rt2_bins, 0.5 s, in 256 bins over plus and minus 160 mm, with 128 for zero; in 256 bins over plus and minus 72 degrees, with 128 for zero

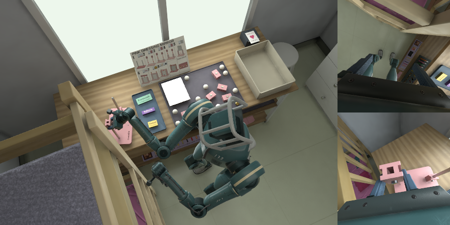R 517 -503 302, 60 -37 -71, -52 -85 0, 43. L 411 -66 223, 0 0 -100, 0 -100 0, 110. Base. Camera 452 250 1800, -17 -37 -91, -84 53 -6

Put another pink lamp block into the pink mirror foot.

0 127 128 110 128 128 128 177 128 128 128 128 128 128 0 128 128 128
